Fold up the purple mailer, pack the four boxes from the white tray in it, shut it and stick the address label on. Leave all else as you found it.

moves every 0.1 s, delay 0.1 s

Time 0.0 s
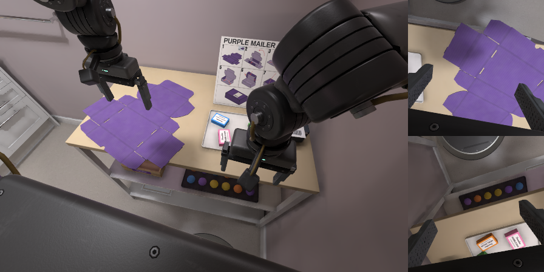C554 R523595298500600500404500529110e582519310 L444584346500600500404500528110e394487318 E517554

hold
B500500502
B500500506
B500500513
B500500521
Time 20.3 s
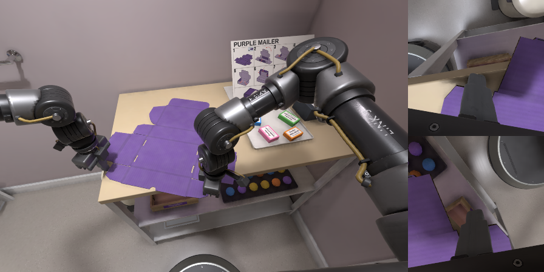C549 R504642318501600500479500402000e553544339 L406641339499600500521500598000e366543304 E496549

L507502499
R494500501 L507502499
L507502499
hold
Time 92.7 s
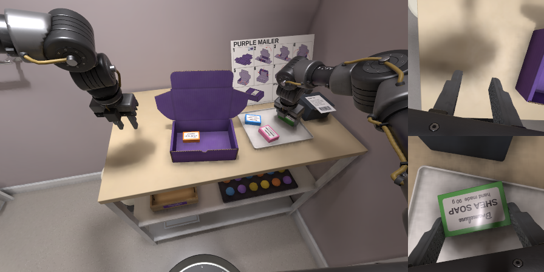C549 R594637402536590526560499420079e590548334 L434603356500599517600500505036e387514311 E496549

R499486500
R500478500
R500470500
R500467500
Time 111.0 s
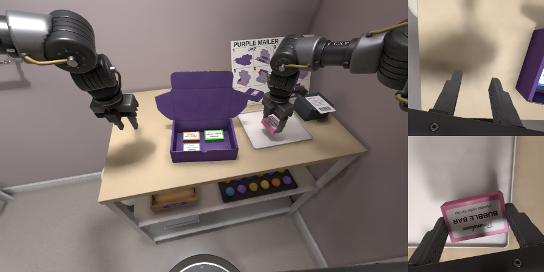C549 R565622379513599505543499410074e592530332 L434603356500599517600500505036e387515311 E496549

R476458486501477500500e499467491
R467476479500467500500e497475493
R460490476500461500500
R459495477499460501500
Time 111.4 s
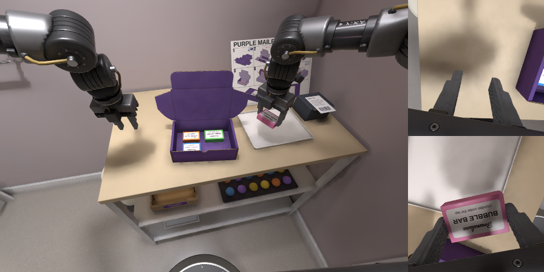C549 R554610373510599511574500433074e591520329 L434603356500599517600499505036e387515312 E496549

R459496477499460501500
R458496477499461501500
R450497477500463501500
R442499480500468501500e466493506
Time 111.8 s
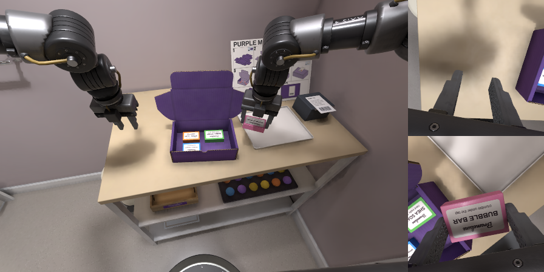C549 R537609364503599513598500479074e586517330 L434603356500599517600500505036e387515311 E496549

R433503487500476500500
R432510494500485499500
R445530497500492499500
R463548498500496500500
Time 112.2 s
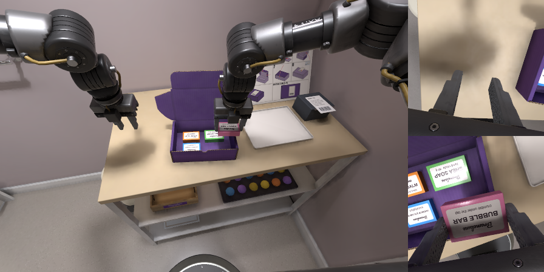C549 R515611361501599514600499502074e571517332 L434603356500599517600499505036e387515311 E496549

R483557499500498500500
R495554500
R502544500
R501531500e498522504
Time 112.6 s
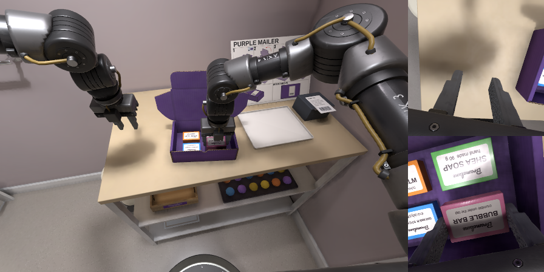C549 R508633360500599513600499505074e559534337 L434603356500599517600500505036e387515311 E496549

R501517500e499511502
Re498502500
hold
hold
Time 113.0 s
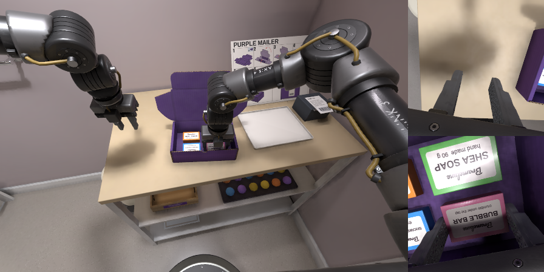C549 R508637361500599514600499505074e559536338 L434603356500598517600499505036e387514312 E496549

hold
R501502500499500500514
R501502500499500500510
hold
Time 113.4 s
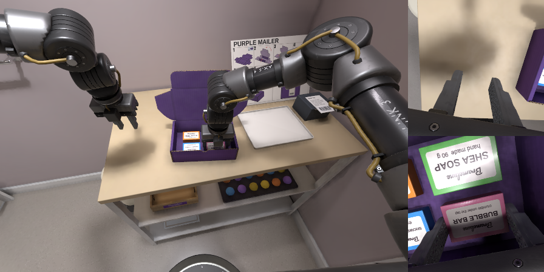C549 R508637360500599514600499505084e558536338 L434603356500598517600499505036e387514311 E496549

hold
R501492499 L502498501499503500500
R501477498 L505494502498509501500
R500459498 L509490505497516501500
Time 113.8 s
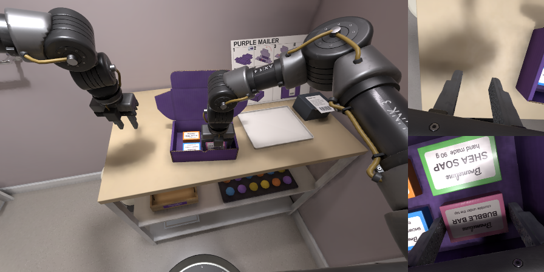C549 R509634360500599513600499505084e559534337 L435602357500599516600500500036e388514311 E496549

R500445498 L512487507496521502500
R505437500499494500489 L514484509495525502500
R513435504497484499500 L516482510494528502500
R524442509495474498475e521457484 L517481511493531502503
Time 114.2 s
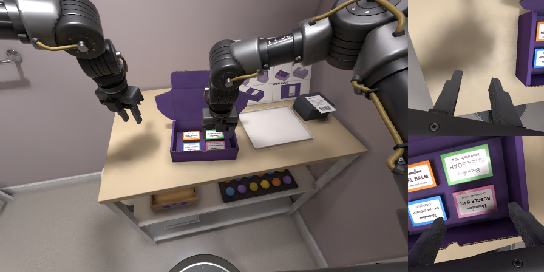C549 R511612360499599512599499513080e564519334 L440596360502600509595501469036e395510314 E496549

R530451513494466497500 L518481512493532502500
R534460516494462497478 L517482514494532502500
R534464518493461497500 L516484516496532502500
R530467519494460497494 L516486518498532501500
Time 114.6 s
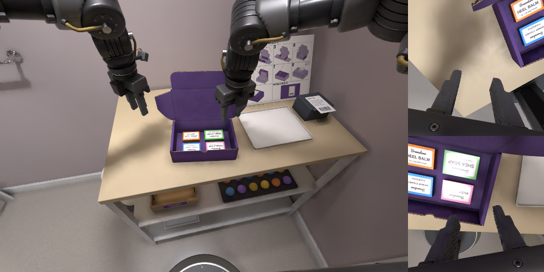C549 R523596366499600504582498557044e571507328 L446590365501600500574499433039e408506316 E496549

R524473521496460498500 L516489520499532501500
R517479524498460499500 L516491521500532500497
R512485526499460499500e485497499 L516491523500533500500
R509488527500461499497e483502502 L515491523501531500500
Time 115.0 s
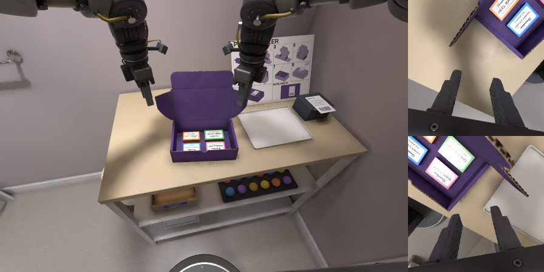C549 R530587375500600500542500591039e567501325 L452586373500600499539499408039e423504318 E496549

R508491526500462500500e483507505 L514492521501529500497e534504504
R507494526500468500500e480508505 L511496520501524500500e530510507
R504501526500476500500e477513508 L507504521500516499500
R501505522500486500500e479514508 L504507519500509500500
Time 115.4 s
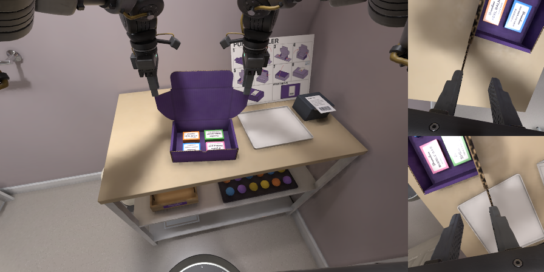C549 R533584383500600499504501600036e562503327 L456584380500600499510499400036e432506319 E496549

R500505513500494500500
L501501504
hold
L500499498
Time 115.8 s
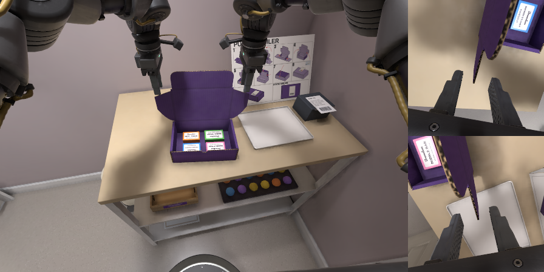C549 R533586388500600499495501600036e557507328 L457586384500600499505499400036e439510321 E496549

hold
hold
hold
hold
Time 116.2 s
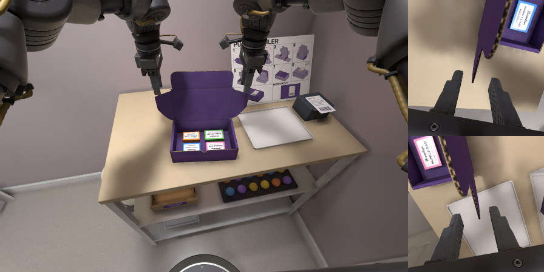C549 R533586388500600499495501600036e557507328 L457586384500600499505499400036e439510321 E496549

hold
L500498499
hold
hold
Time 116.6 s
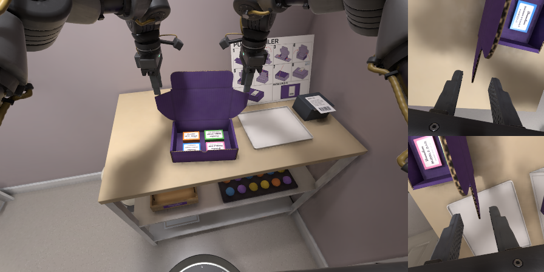C549 R533586388500600499495501600036e557507329 L457585384500600499505499400036e439510321 E496549

hold
R500500500
R500502500500500500496 L500503499500500500496
R500514500 L500515500
R500527500500500500494 L500527500500500500494
R500530500 L500529500
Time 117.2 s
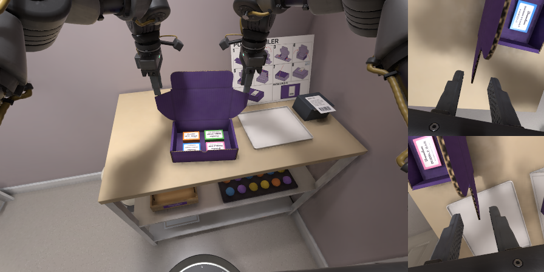C549 R533589388501600499495501600030e558510330 L457588384500600499505499400030e437512323 E496549

R500523501500500500482 L500522500500500499482
R500511500e504509504 L500512500
R500505498501500500484 L500505499500500500484
hold
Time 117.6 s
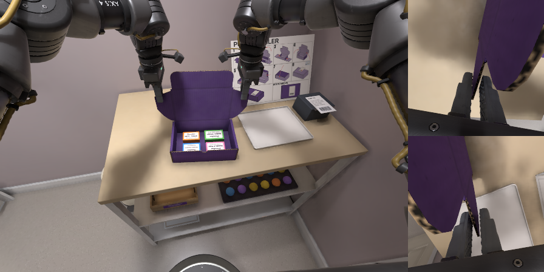C549 R533596388501600499495501600012e559513331 L457596384501600499505499400012e435515323 E496549

R501501500 L501501499
L500501500500500500500
hold
hold
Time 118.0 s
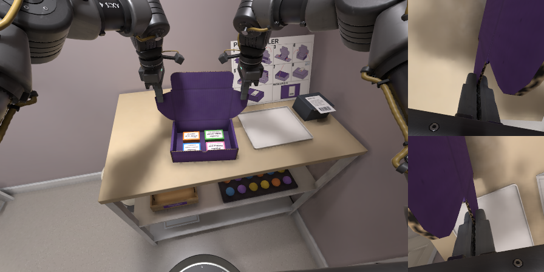C549 R533597388501600500495500600002e560514332 L457596384500600500505500400002e435515324 E496549

R500501499500504500500 L500501498500496500500
R500500497500508500500 L500500496500492500500
R499500494500516500500 L500500493499484500500
R499500491500523500500 L501500491499478500500
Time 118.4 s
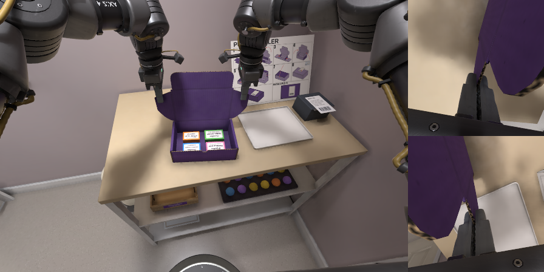C549 R533597387501600500502500600002e561514332 L457596383500600500512500401002e434515324 E496549

R497500489500531500500 L503500489499470500500
R496500487500536500500 L505500487499464500500
R493500486501540500500e511500499 L507500486500459500500
R491500485502543500500e512498498 L509500485501457500500e488498499
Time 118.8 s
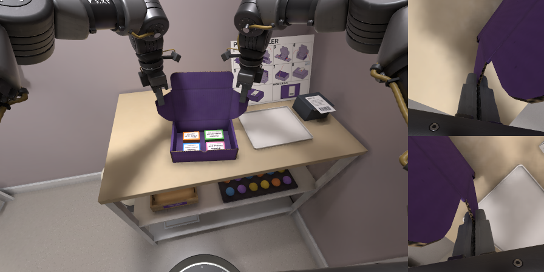C549 R532597383501600500542500591002e565514332 L458596379500600500550500414002e430515324 E496549

R489501484503544501500e510495497 L511501485502456499500e489496498
R487502484505544501500e511496498 L513501485503456499500e490494497
R487504484507542502500e514500499 L514503485506457498500e488496497
R487506483510540504500e517504500 L514505484509459497500e484499498
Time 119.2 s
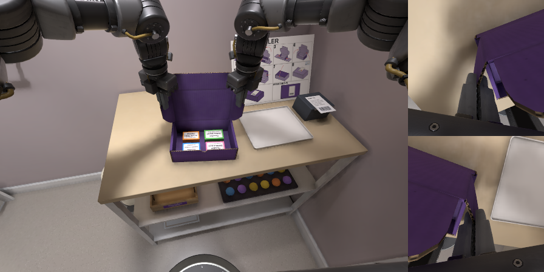C549 R527597376501600506588497547002e571513331 L463597373500600507592503462002e424514323 E496549

R488508482514536505500e520505499 L514508483513464496500
R490511481517531506500e515499497 L512511482516469495500
R492515481519524507500e511497497 L510514481519476494500
R494518481521518507500e504501500 L508517481520482494500
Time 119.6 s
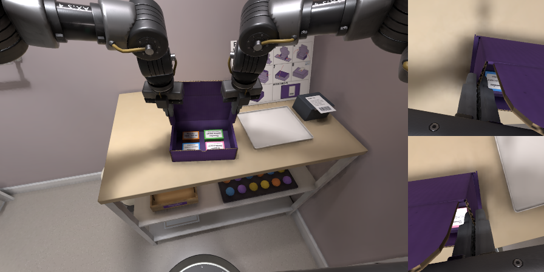C549 R524600370499597525600498509002e576514330 L467600368498597526600501501002e418514322 E496549

R497520481521511505500 L505519482521490496500
R500522483522505503500 L503521484521495498500
R502522486519499500500 L501520486519500500500e519505504
R503519490515496497500 L499518489515504503500e526498502
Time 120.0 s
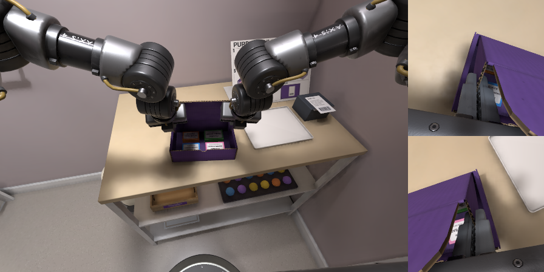C549 R522607364497584554600505497002e576515331 L469607361498584554599495513002e418518324 E496549

R504513494508493494500 L497512493508508506500e518496500
R505508497502492492500 L496506496501509507516
R504504499498494494500 L497503498498506505500
hold
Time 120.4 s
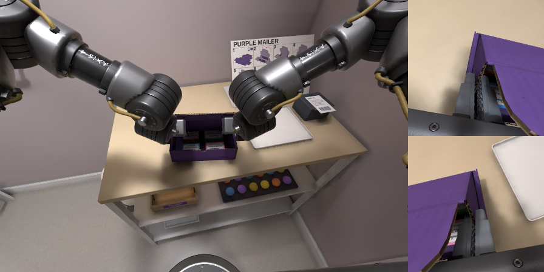C549 R524610362497577564600498507002e570518333 L468610359497577563600502502018e425517324 E496549

R501503500
L500500499
L500499491
L500499482
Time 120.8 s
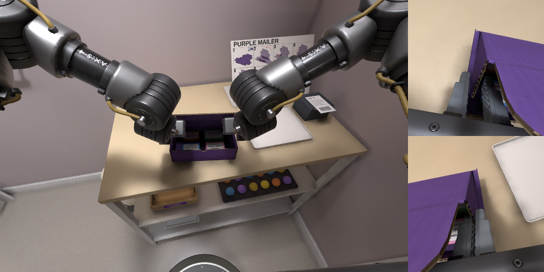C549 R524610362497577564600498508002e570518333 L468610358497578563600502502018e425517324 E496549

L501499473500500500503e522482494
L499500470e528479492
L491499475e516482493
L479498484497500501509e490488494
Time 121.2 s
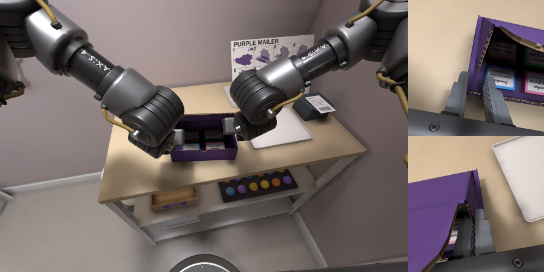C549 R524610362497577564600498508002e570518333 L467610347498578563600502502021e433511322 E496549

L460496495487499501500e439488490
L448494502477499499500e402491481
L461493504473498488500e389503475
L485494503477497476500e403517474
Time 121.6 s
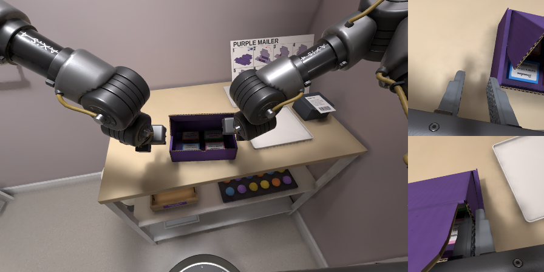C549 R524610362497577564600498508002e571518333 L452608346500590543600499503030e404508316 E496549

L503493502480495468500
L508492502482494466503
L507491503481493466500
L506490503481493466500
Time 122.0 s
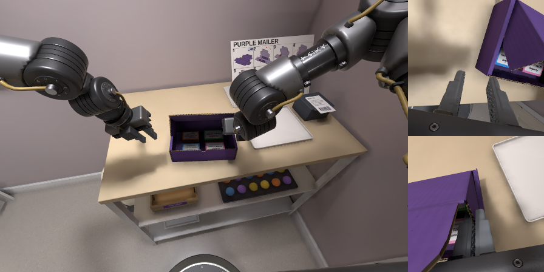C549 R524610362497577564600498508002e570518333 L453606347532592524592464514033e381516309 E496549

L506489503481493466500
L506489503481493466500e465540480
L505488504482493467500
L504487505481493466500
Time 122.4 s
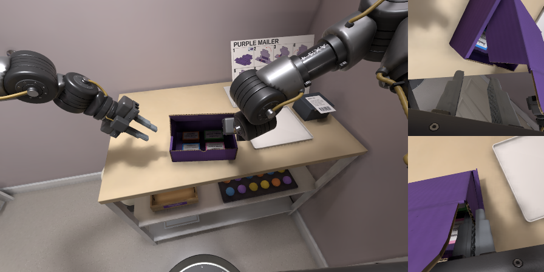C549 R524610362497577564600498508002e571518333 L455601348572570506563432537033e363535299 E496549

L504486505481493466500
L503486505481493466503
L503486506481493466500
L502486506482493466500
